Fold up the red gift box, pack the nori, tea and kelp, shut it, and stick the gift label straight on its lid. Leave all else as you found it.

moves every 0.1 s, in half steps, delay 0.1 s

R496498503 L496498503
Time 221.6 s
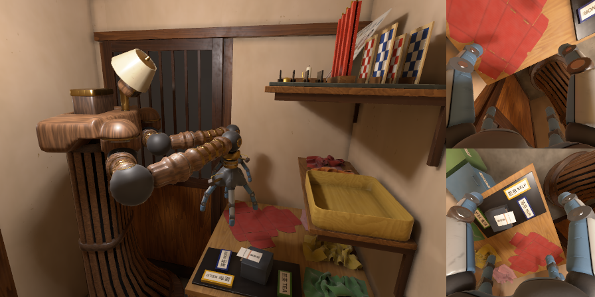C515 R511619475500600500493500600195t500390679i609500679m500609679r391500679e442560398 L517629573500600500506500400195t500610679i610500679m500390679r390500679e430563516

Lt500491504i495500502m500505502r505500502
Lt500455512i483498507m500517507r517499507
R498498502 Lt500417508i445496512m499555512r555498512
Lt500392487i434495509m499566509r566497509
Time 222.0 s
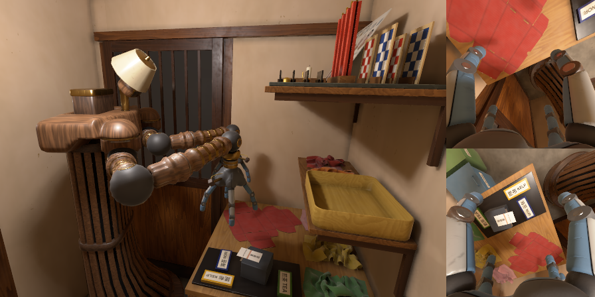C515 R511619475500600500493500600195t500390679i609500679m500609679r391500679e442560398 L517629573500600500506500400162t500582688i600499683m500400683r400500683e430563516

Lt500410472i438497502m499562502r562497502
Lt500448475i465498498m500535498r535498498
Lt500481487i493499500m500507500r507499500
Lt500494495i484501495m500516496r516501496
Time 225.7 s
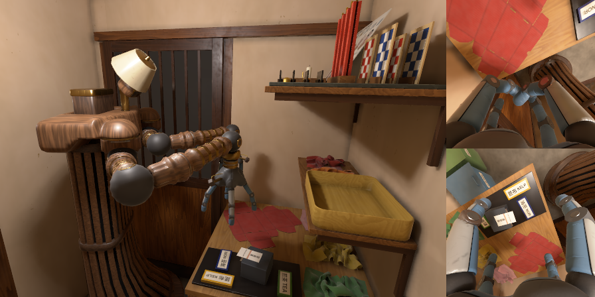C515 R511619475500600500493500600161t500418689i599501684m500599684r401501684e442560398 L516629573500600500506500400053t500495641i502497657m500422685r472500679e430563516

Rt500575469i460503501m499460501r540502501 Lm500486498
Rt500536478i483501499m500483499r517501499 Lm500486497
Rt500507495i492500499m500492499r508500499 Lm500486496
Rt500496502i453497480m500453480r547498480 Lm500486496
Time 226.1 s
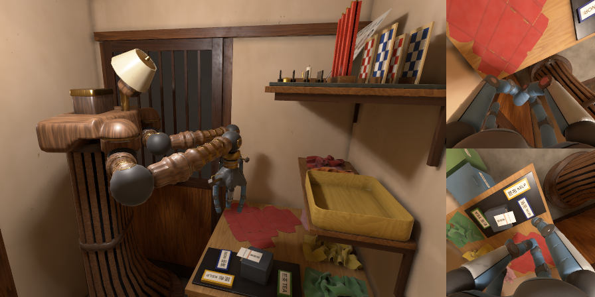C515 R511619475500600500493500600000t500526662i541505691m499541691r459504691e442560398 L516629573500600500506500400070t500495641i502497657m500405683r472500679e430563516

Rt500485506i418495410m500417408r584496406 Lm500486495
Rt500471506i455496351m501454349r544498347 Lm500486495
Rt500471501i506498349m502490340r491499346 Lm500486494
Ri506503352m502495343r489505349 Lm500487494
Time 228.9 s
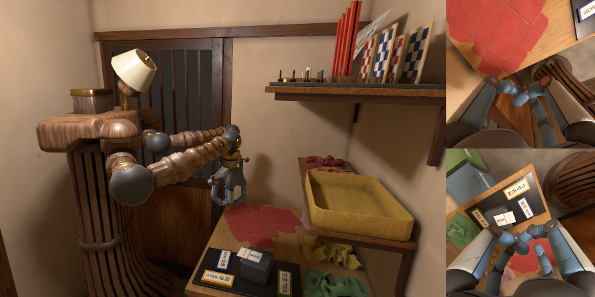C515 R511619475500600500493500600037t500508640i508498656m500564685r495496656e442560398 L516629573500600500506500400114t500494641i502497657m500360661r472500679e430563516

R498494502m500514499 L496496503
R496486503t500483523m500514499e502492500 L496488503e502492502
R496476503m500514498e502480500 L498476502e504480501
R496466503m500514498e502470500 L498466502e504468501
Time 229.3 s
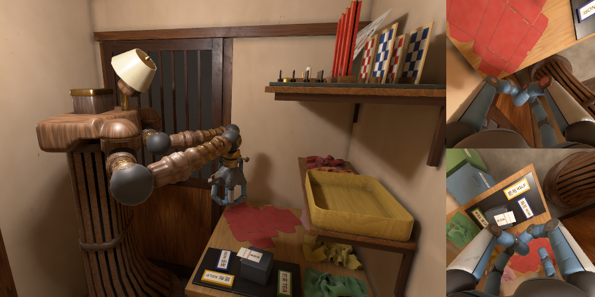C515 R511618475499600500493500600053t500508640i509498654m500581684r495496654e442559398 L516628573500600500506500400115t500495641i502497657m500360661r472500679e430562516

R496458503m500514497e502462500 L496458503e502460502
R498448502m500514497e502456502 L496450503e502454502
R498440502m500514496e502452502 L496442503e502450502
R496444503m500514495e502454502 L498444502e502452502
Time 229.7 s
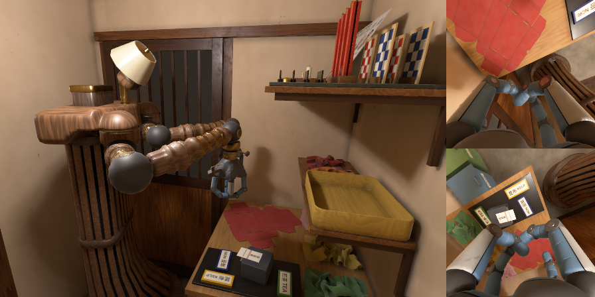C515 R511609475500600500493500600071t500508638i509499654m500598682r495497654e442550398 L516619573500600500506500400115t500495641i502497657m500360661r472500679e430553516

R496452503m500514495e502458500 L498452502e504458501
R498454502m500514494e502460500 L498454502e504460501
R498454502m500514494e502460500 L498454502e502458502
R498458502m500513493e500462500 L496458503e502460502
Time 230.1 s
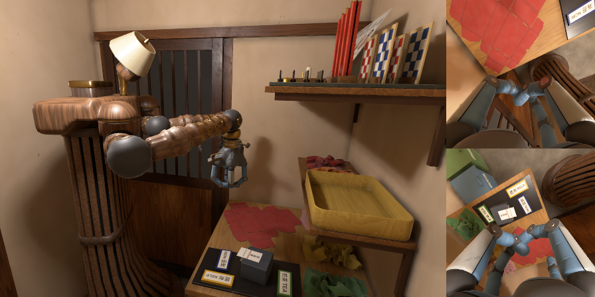C515 R511597475500600500493500600087t500508639i509499654m500615676r495497654e442539398 L517608573500600500506500400115t500494641i502497657m500360661r472500679e430542516

R496464503m500513493e500468500 L496466503e502468500
R496462501m500511493e500468500 L496464501e502468500
R496462501m500510493e502468500 L498462500e504466501
R496456503m500508494e502462500 L498456502e504460501
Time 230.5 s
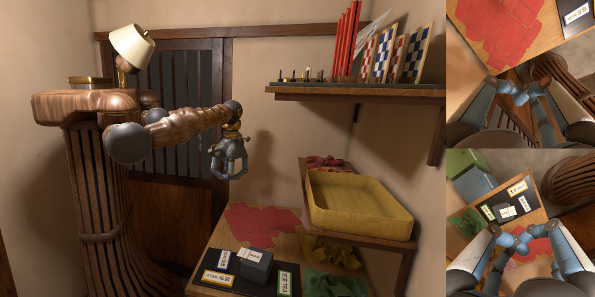C515 R511589475500600500493500600102t500509640i509498654m500631668r495496654e442531398 L516599573500600500506500400114t500494641i502497657m500360661r473500679e430534516

R498454502m500507495e502458500 L496454503e504458501
R498454502e502458500 L496454503e502458502
R496454503m500502498e502460500 L496456503e502458502
R496454503e502460500 L496456503e504458501
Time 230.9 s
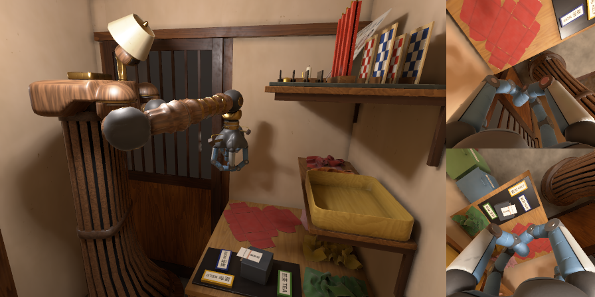C515 R511580475500600500493500600112t500508638i509499653m500640661r495497654e442521398 L516590573500600500506500400114t500494641i502497657m500360661r473500679e430524516

R496456503e502460500 L496456503e504460501
R496462503e502462500 L498462502e504462501
R496470503e502470500 L498472502e504470501
R498482502e502486500 L496482503
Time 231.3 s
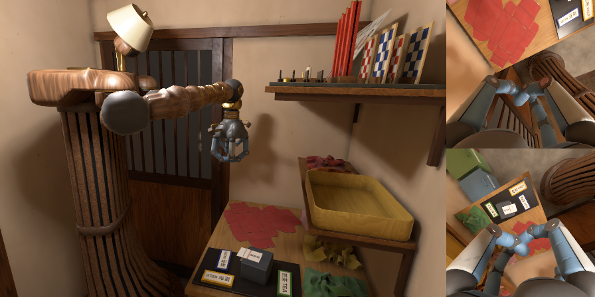C515 R511571475500600500493500600111t500509639i509498653m500640661r495496654e442512398 L517581573500600500506500400115t500495641i502497657m500360661r473500679e430515516

hold
hold
R496496503
hold
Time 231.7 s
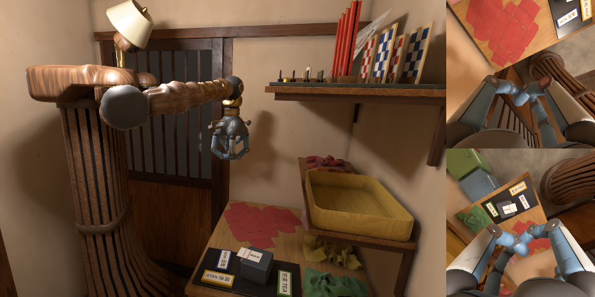C515 R511569475499600500493500600112t500508638i509499653m500640661r495497654e442510398 L516579573500600500506500400115t500495641i502497657m500360661r473500679e430512516

L496498503
R496496503
R496490503e502494500 L496490503e503494504
R498480502e502484500 L498480502e504484501
R498468502e502474500 L498470502e504474501
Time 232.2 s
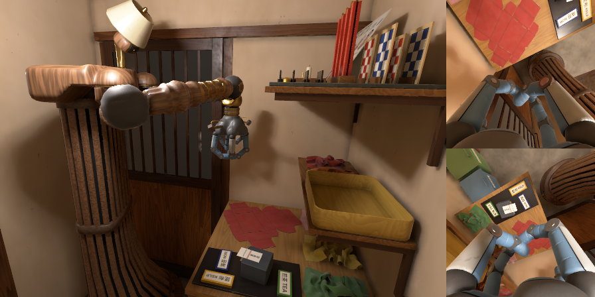C515 R511568475500600500493500600111t500509638i509498653m500640661r495496654e442509398 L516578573500600500506500400114t500494641i502497657m500360661r473500679e430512516

R496460503e502466500 L496462503e504464501
R495452503e500458500 L496452503e502456502
R496442503e500454502 L496442503e502452502
R496448503e502460502 L496448503e502458502
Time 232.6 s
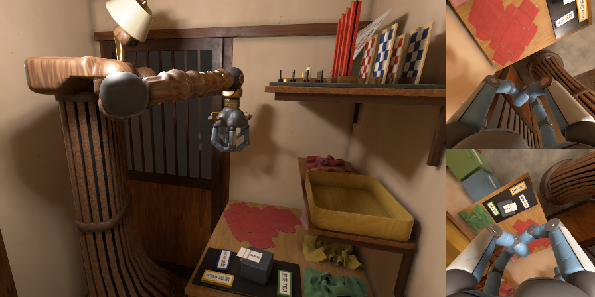C515 R511560475500600500493500600112t500508638i509499653m500640661r495497654e442500398 L517570573500600500506500400114t500494641i502497657m500360661r473500679e430503516

R496456503e502464502 L496456503e504462501
R498458502e502464500 L498460502e504464501
R498456502e502462500 L498458502e504462501
R496456503e502460500 L496456503e504460501
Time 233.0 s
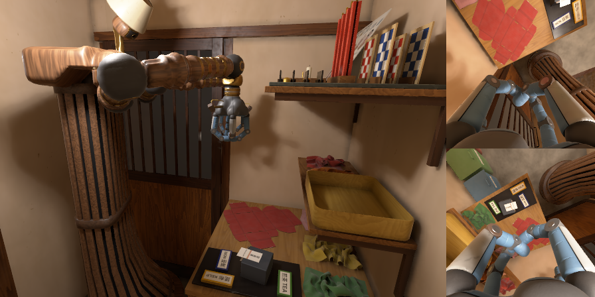C515 R511551475500600500493500600111t500509639i509498653m500640661r495496653e442491398 L516561573500600500506500400114t500494641i502497657m500360661r473500679e430494516

R496452503e502460500 L496452503e502456502
R496456503e502462500 L496456503e502458502
R497458505e502462500 L496458503e504462501
R496454503e502460500 L496456503e504460501
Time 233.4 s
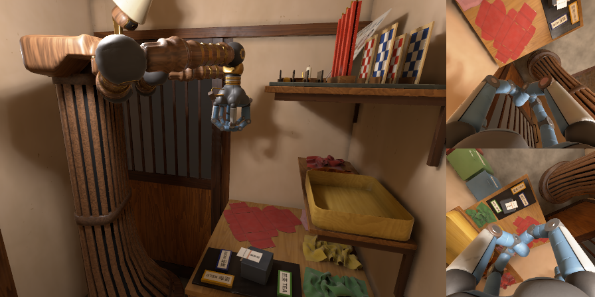C515 R511541475500600500493500600112t500508638i509499653m500640661r495497653e442482398 L517551573500600500506500400115t500495641i502497657m500360661r473500679e430484516

R496452503e500458500 L496452503e504456501
R496454503e500460500 L496454503e504458501
R496456503e502462500 L496456503e504460501
R496456503e502462500 L496458503e504460501
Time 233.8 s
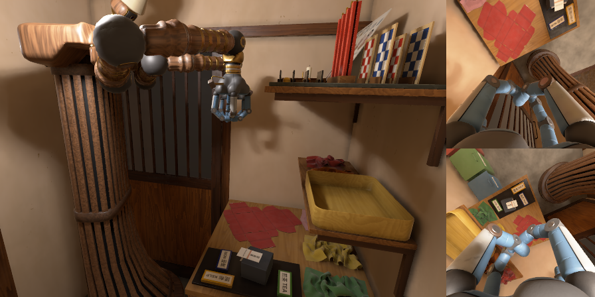C515 R511530475500600500493500600111t500509638i509499653m500640661r495497653e442472398 L517540573500600500506500400115t500495641i502497657m500360661r473500679e430475516

R496454503e502460500 L496456503e504460501
R496458503e502460500 L496460503e504462501
R496466503e502464500 L497466505e504466501
R496478503e502478500 L497478505e502474502
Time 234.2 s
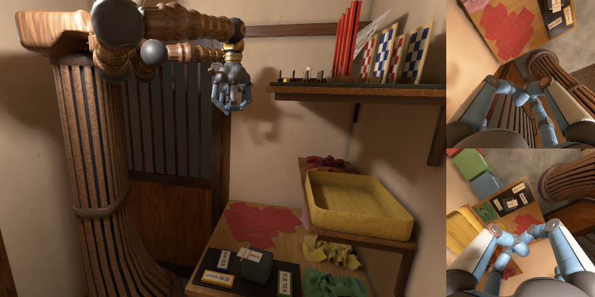C515 R511521475500600500493500600112t500508638i508499653m500640661r495497653e442462398 L517531573500600500506500400114t500494641i502497657m500360661r473500679e430465516

R497488505 L496490503e504492501
hold
hold
hold
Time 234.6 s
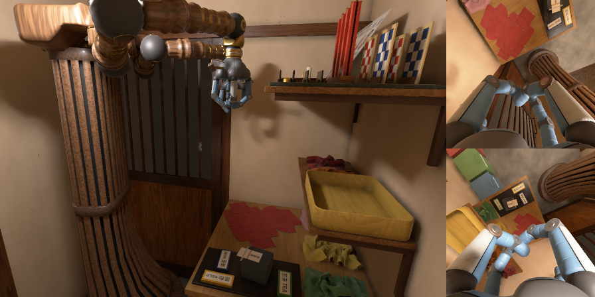C515 R511518475500600500493500600111t500509638i509499653m500640661r495497653e442459398 L516529573500600500506500400114t500494641i501497657m500360661r473500679e430462515

R496496503 L496496503
hold
B501501493
B502503478
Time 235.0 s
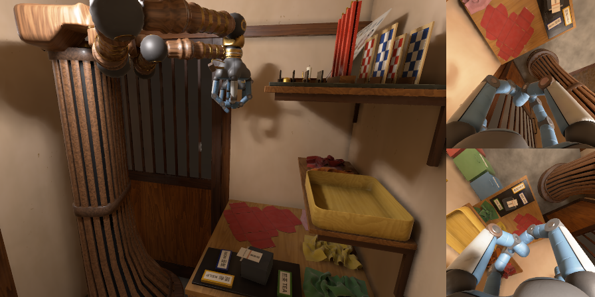C515 R511518475500600500493500600112t500508638i508499653m500640661r495497653e442459398 L517529573500600500506500400115t500494641i501497657m500360661r473500679e430462515

B504506460
B505509447
B506510439
B507510436
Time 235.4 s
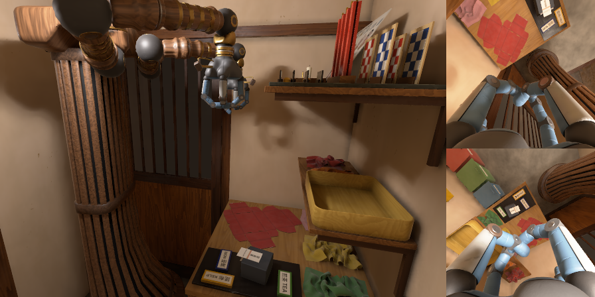C515 R501518460499600500507500600112t500509638i508499653m500640661r494497653e426459394 L519529557500600500493500400115t500494641i501497657m500360661r473500679e426462512

B507509438
B505508447
B504506460
B502504477
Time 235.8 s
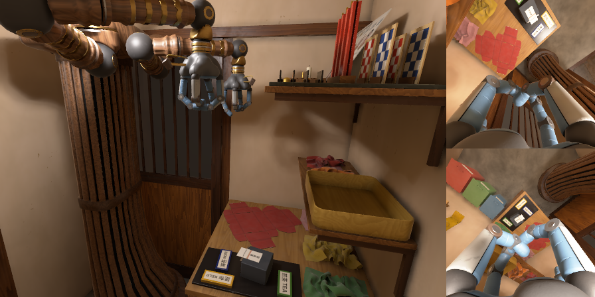C515 R484518443500600500524500597112t500508637i508499653m500640661r494497653e398459390 L519528535500600500476500403115t500494641i501497657m500360661r473500679e420462507

hold
hold
hold
hold
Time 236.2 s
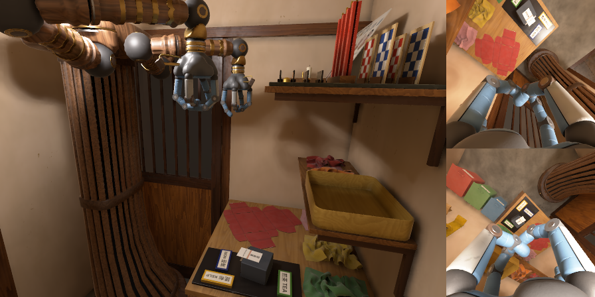C515 R482518441500600500526500597111t500509637i508499653m500640661r494497653e392459390 L519529532500600500474500404114t500494641i501497657m500360661r473500679e418462506

hold
hold
L497500507
R499498505 L498502508
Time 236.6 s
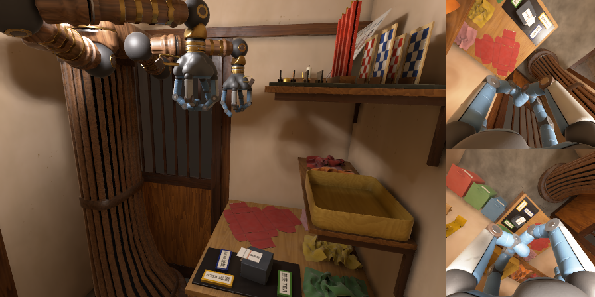C515 R481518441500600500526500596112t500509637i508499653m500640661r494497653e392459390 L519528532500600500474500404114t500494641i501497656m500360661r473500679e418462506

L499504510503498501500
L497504511504498500500
L497506514504498500500
L495508515505498501500
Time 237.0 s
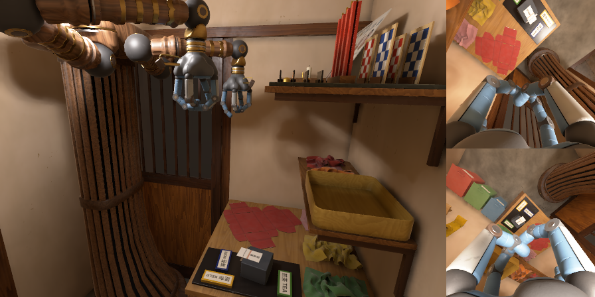C515 R482518441500600500526500597111t500509637i508499652m500640661r494497653e392459390 L519530534500600502475502403115t500494641i501497656m500360661r473500679e418463506

L494510517507496500500
L494512522507496500500
L495514524508496502500
L495514526510496501500
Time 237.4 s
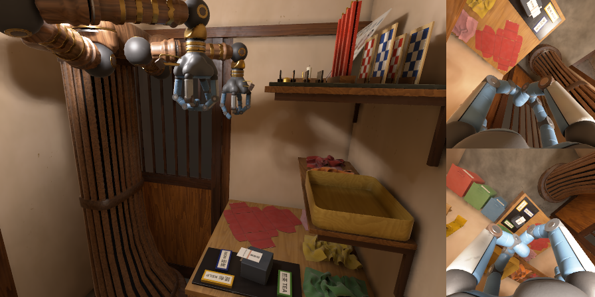C515 R482518441500600500526500597112t500509637i508499652m500640661r494497653e392459390 L518532537499600508477507403115t500494641i501497656m500360661r473500679e418466505

L494516529512496500500
L494516529512494500500
L493516532514494501500
L494518536514494501500
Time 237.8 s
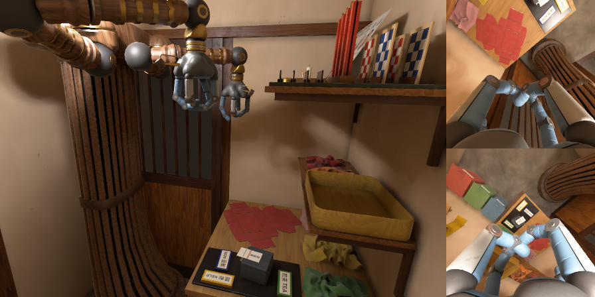C515 R482518441500600500526500597111t500509637i508499652m500640661r494497653e392459390 L517536543498599516481515403115t500494641i501497656m500360661r473500679e418471505

L492518537514492501500e507542500
L491518540516492500500
L492518542518492499500
L493516544518492499500
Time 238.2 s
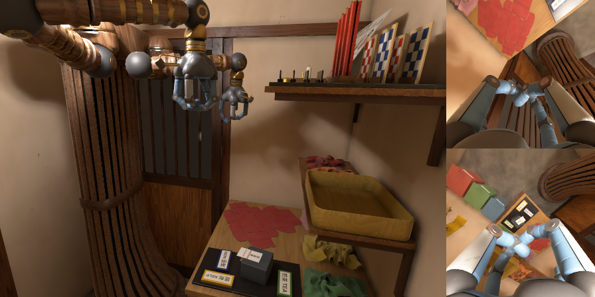C515 R482518441500600500526500597112t500509637i508499652m500640661r494497653e392459391 L516540551496596528486527405114t500494641i501497656m500360661r473500679e418479505

L493516546518492499500
L494514545520490498500
L495512547521490497500e504550507
L497510546520490495500e502552508
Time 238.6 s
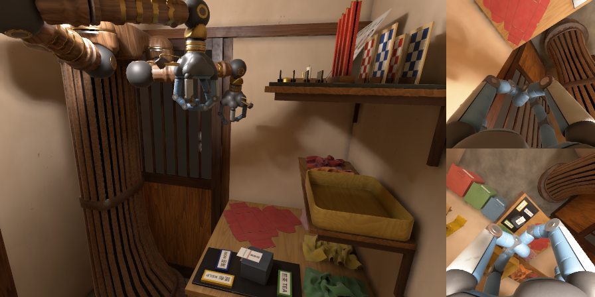C515 R482518441500600500526500597111t500509637i508499652m500640661r494497653e392459391 L515544561495591541494541409114t500494641i501497656m500360661r473500679e418487505

L499506545521490492500e501552509
L500504542521490492500e502556511
L504500537519490489500e500554512
L507496535520490486500e498552513
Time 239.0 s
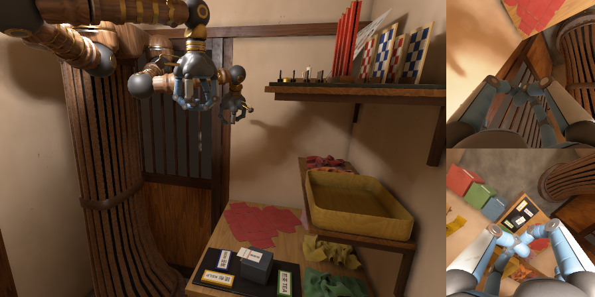C515 R482518441500600500526500597112t500509637i508499652m500640661r494497653e392459390 L515545570496584554503554416115t500494640i501497656m500360661r473500679e418499507

L511492531520490483500e499552514
L514490524518490480500e498552515
L517486518516490476500e497556518
L521482508514492473500e498558520
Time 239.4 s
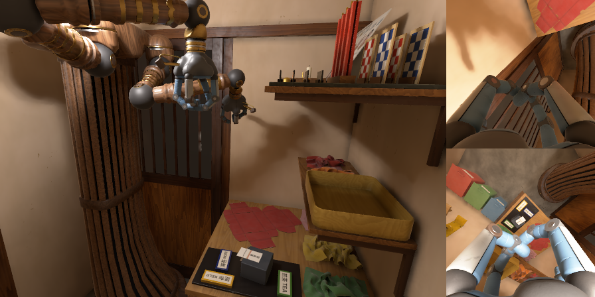C515 R482518441500600500526500597111t500509637i508499652m500640661r494497652e392459390 L519543576503576565518564425115t500494640i501497656m500360661r473500679e417510510

L523480500515494470500e496554521
L526478494513494467500e495556524
L529474485509496464500e496560528
L528474476508498463500e496558528
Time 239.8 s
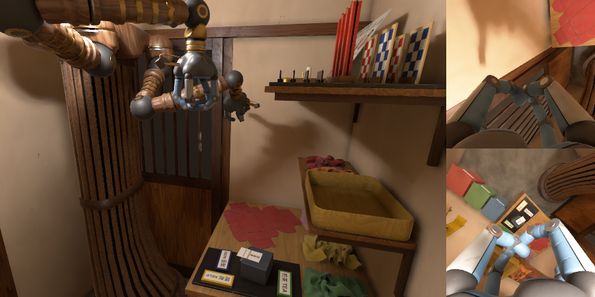C515 R482518441500600500526500597111t500509637i508499652m500640661r494497652e392459390 L525538575516566573537565433115t500494640i501497656m500360661r473500679e416522515

L525474469507500461500e492554530
L523474461504502460500e493556532
L520474455504506460500e493556535
L517478450505508462500e494556536
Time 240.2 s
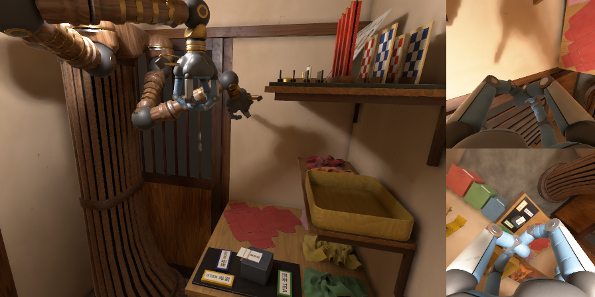C515 R482518441500600500526500597111t500509637i508499652m500640661r494497652e392459390 L532532567534556576555554436114t500494640i501497656m500360661r473500679e414534522

L513480443505510465500e496554540
L509484441506512466500e495552543
L504488437507516468500e493552544
L498494434509520472500e493552546
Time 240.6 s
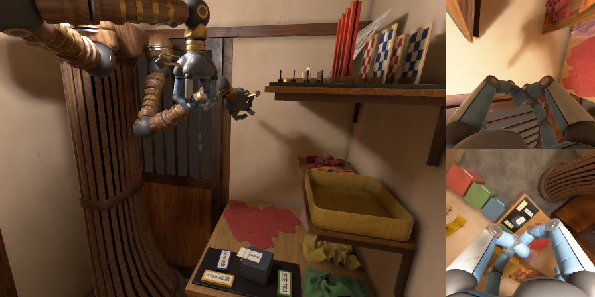C515 R482518441500600500526500597111t500509637i508499652m500640661r494497652e392459390 L536527553553541574562541433114t500493640i501497656m500360661r473500679e412547530

L492498432513522476500e494552548
L487504431517522481500e496550551
L483512429520524483500e497548553
L478516427524526486500e496546556
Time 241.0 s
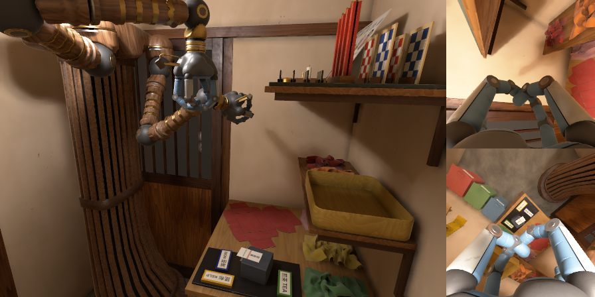C515 R482518441500600500526500597111t500509637i508499652m500640661r494497652e392459390 L535527537570523568558538428114t500494640i501497656m500360661r473500679e410559541

L474520429529526485500e497544558
L473524435531526486500e498542559
L472524442533526485500e502542562
L473520451535524481500e507540563
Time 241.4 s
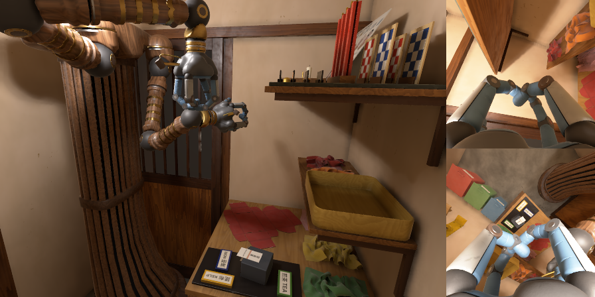C515 R482518441500600500526500597111t500509637i508499652m500640661r494497652e392459390 L530531520584500555548549427115t500494640i501497656m500360661r473500679e409569555

L478512459535522477500e513536565
L483502468535522472500e517532567
L489490478535522465500e520530569
L492478486536522460500e524530572
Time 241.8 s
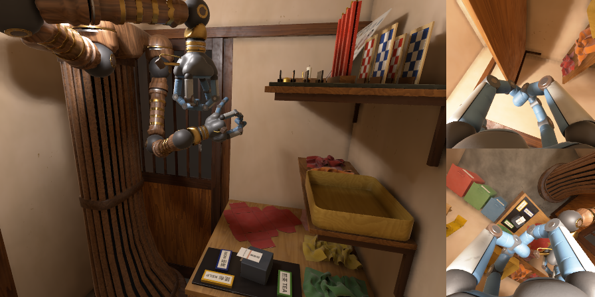C515 R482518441500600500526500597111t500509637i508499652m500640661r494497652e392459390 L526532510589472536546559433114t500494640i501497656m500360661r473500679e411577570

L494468490537524457500
L496466493538524454500
L494470494540524458500
L492482491543524463500
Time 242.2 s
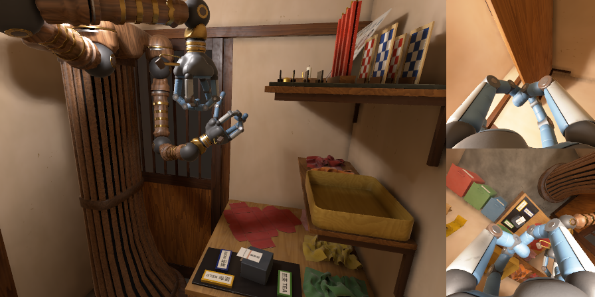C515 R482518441500600500526500597111t500509636i508499652m500640661r494497652e392459390 L524525506578438509554561442114t500494640i501496656m500360661r473500679e416583587

L491498489544522469500
L493518488547520474500
Rr492506372 L494536490549518480500
L497556495551516488500
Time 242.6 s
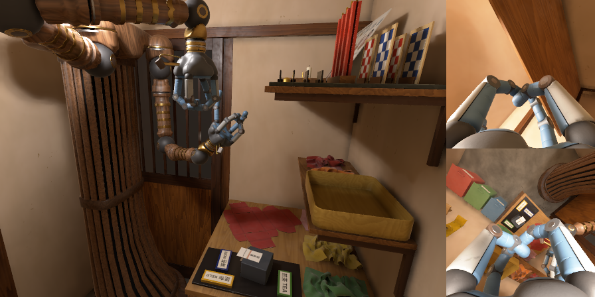C515 R482518441500600500526500597111t500509636i508499651m500640661r494497652e392459390 L522527501563427474559567455114t500493640i501497656m500360661r473500679e417587602

L500574500552514494500
L505588509551510500500e480502561
L509602518551504504500e471500552
L513624530558500507500e463498559
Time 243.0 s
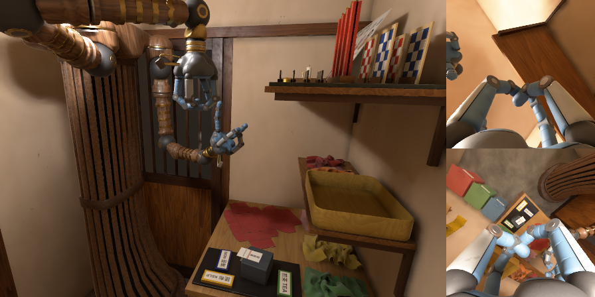C515 R482518441500600500526500597111t500509636i508499651m500640661r494497652e392459390 L522542499557439446558577475114t500494640i501496656m500360661r473500679e416588617

L513644546561496513500e459496564
L514632559551492516500e460494554
L515622568547488516500e459494545
L516624581546484519500e457492542
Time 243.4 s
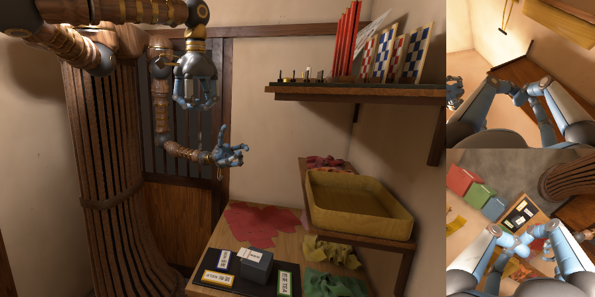C515 R482518441500600500526500596111t500509636i508499651m500640661r493497652e392459390 L526573508564471429550586511114t500494640i501496656m500360661r473500679e407587630

L514620594543480521500e454490539
L510616606540476520500
L507608617537472520500
L507598626534468522500e451488520
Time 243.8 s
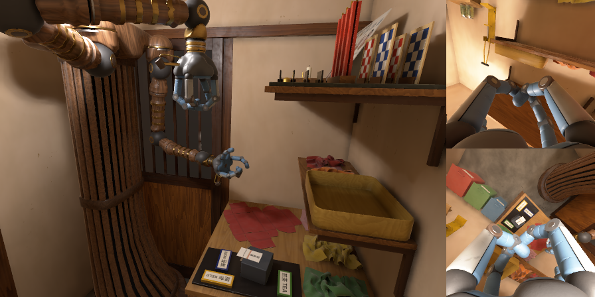C515 R482518441500600500526500597111t500509636i508499651m500640661r493497652e392459390 L529601530577504437533583545114t500494640i501496656m500360661r473500679e396584639

L507586629528464523500e455488515
L506574631521460523500e459490506
L503566626514458524500
L501558618511458526500
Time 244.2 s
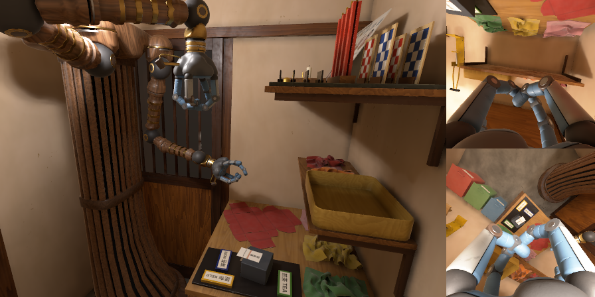C515 R482518441500600500526500596111t500509637i508499651m500640661r493497652e392459390 L531618555587526459508576564114t500494640i501496656m500360661r473500679e385581643

L499550608505458527500
L497546597499460526500
L495544585496462525500
L492542572492462526500
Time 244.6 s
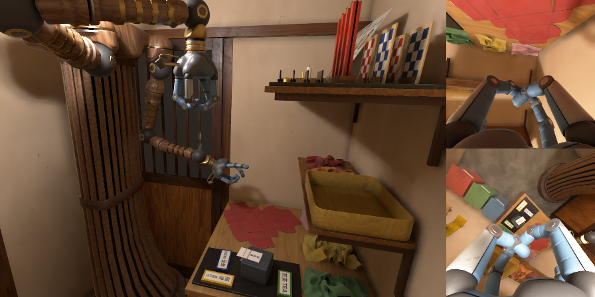C515 R482518441500600500526500597111t500509636i508499651m500640661r493497652e392459390 L531632583588546490470571563114t500493640i501497656m500360661r473500679e379581640

L488540563490464527500
L483540554489466528500
L480538545487468529500
L478536534487470529500
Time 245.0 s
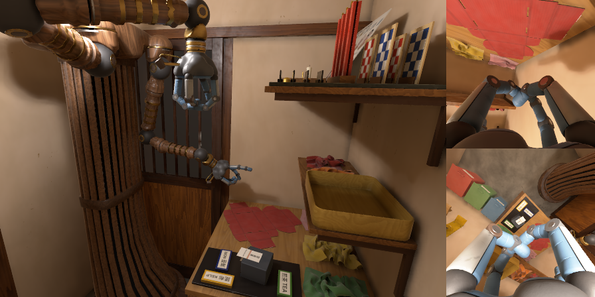C515 R482518441500600500526500597111t500509636i508499651m500640661r493497651e392459390 L528641595579561506444567549114t500494640i500496656m500360661r473500679e379581635

L477532528488472526500
L472530524488474526500
L471528517488478526500
L470524513487480524500
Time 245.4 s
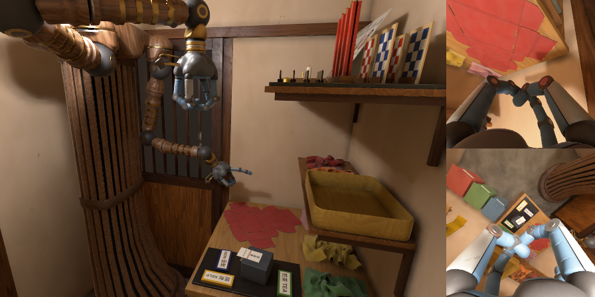C515 R482518441500600500526500597111t500509636i508499651m500640661r493497652e392459390 L521650602561578515421556526114t500494640i500496656m500360661r473500679e382583631

L469522511487480524500e516506476
L469518507488482523500
L472514503488484523500
L470512501490486522500
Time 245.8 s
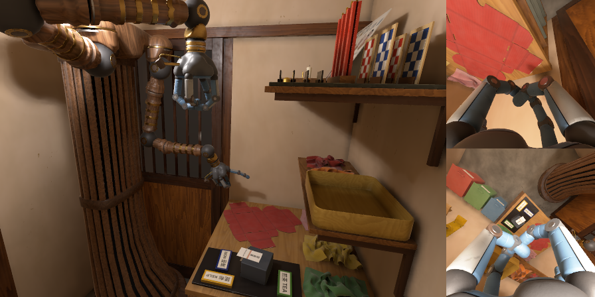C515 R482518441500600500526500597111t500509636i508499651m500640661r493497651e392459390 L514655604544589515410543509114t500494640i500496656m500360661r473500679e384584628

L472510500489486521500
L474508499491488520500
L474506499491488520500
L475504496491490517500
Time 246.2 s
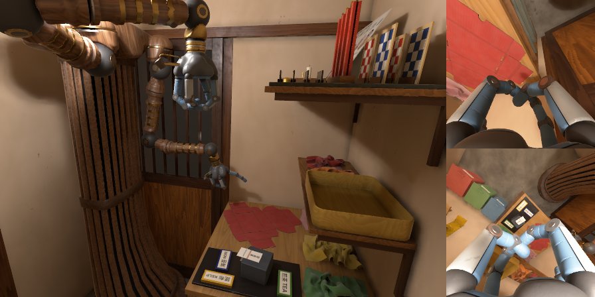C515 R482518441500600500526500597111t500509636i508499651m500640661r493497651e392459390 L508657603529595511404529497114t500494640i500496656m500360661r473500679e387585626

L476502495492492514500
L479500496492492514500e511504484
L482500497492492514500
L482500497494494513500
